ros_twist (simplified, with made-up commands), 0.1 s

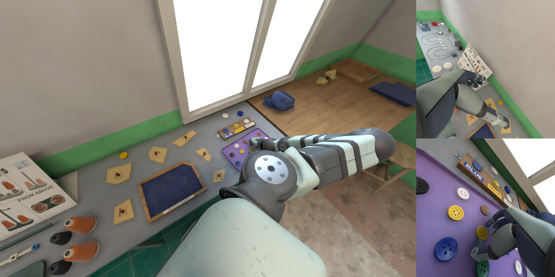R 178 -554 6, 0 1 -100, 74 -67 -1, 19, tips 14 17 91, 14 61 91, 5 36 62, -8 34 55. L 467 123 626, 48 -68 -56, -56 -73 40, 81, tips 13 10 103, 18 -89 104, 3 -89 105, -11 -90 102. Base. Head -50 54. Camera 98 -58 706, 38 -45 -81, -77 -64 0

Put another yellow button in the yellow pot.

right_twist: {linear: {x: 0.002, y: -0.003, z: -0.003}, angular: {x: 0.00, y: 0.00, z: 0.00}}
right_gripper: {position: 0.016}
right_thumb: {thumb_x: 0.000, thumb_y: 0.000, thumb_z: 0.000}
right_index: {index_x: 0.001, index_y: -0.011, index_z: 0.000}
right_middle: {middle_x: 0.000, middle_y: 0.000, middle_z: 0.000}
right_ring: {ring_x: 0.000, ring_y: 0.000, ring_z: 0.000}
left_twist: {linear: {x: 0.000, y: 0.000, z: 0.000}, angular: {x: 0.00, y: 0.00, z: 0.00}}
left_gripper: {position: 0.081}
left_thumb: {thumb_x: 0.000, thumb_y: 0.000, thumb_z: 0.000}
left_index: {index_x: 0.000, index_y: 0.000, index_z: 0.000}
left_middle: {middle_x: 0.000, middle_y: 0.000, middle_z: 0.000}
left_ring: {ring_x: 0.000, ring_y: 0.000, ring_z: 0.000}
cmd_vel: {linear: {x: 0.000, y: 0.000}, angular: {z: 0.00}}
head: {pan: 0.00, tilt: 0.00}
